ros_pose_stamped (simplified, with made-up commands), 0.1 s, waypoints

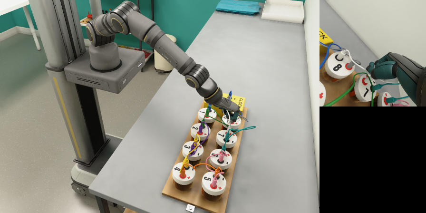R 666 -156 115, 14 0 -99, 99 0 14, 0, tips 29 54 86, 17 35 54, 4 34 54. Base. Camera 691 -860 730, -30 71 -63, 92 38 -1
pose: {position: {x: 0.6661, y: -0.1560, z: 0.1155}, orientation: {x: 0.706, y: 0.704, z: 0.050, w: 0.050}}
gripper: {position: 0.0000}
thumb: {thumb_x: 0.0286, thumb_y: 0.0544, thumb_z: 0.0858}
index: {index_x: 0.0173, index_y: 0.0351, index_z: 0.0537}
middle: {middle_x: 0.0043, middle_y: 0.0335, middle_z: 0.0538}
base: {forward: 0.0000, left: 0.0000, turn_left: 0.000}

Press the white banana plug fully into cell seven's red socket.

pose: {position: {x: 0.6661, y: -0.1702, z: 0.0903}, orientation: {x: 0.702, y: 0.708, z: 0.048, w: 0.049}}
thumb: {thumb_x: 0.0289, thumb_y: 0.0552, thumb_z: 0.0856}
index: {index_x: 0.0173, index_y: 0.0348, index_z: 0.0534}
middle: {middle_x: 0.0046, middle_y: 0.0337, middle_z: 0.0540}
base: {forward: 0.0000, left: 0.0001, turn_left: 0.000}
